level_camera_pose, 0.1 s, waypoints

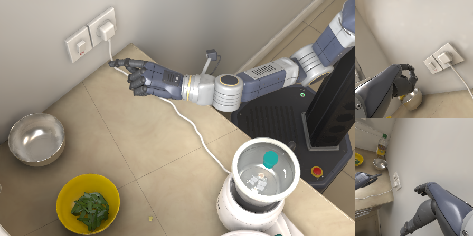R 41 648 834, 0 100 0, -100 0 -3, 96, tips 15 -12 123, 21 106 124, 4 106 125, -13 107 122, -28 104 102. L -93 936 614, -78 62 12, 61 79 -8, 0, tips 33 -78 94, 29 -110 121, 5 -40 64, -10 -37 59, -22 -37 55. Camera 1072, 2 87 49, 100 -2 0
R510662458500600500400500497096t500500500i500500500m500500500r500500500l500500500 L477734404422562512561579492000t500500500i500500500m500500500r500500500l500500500

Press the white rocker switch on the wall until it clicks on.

L477734403422562513561579492000i501500500
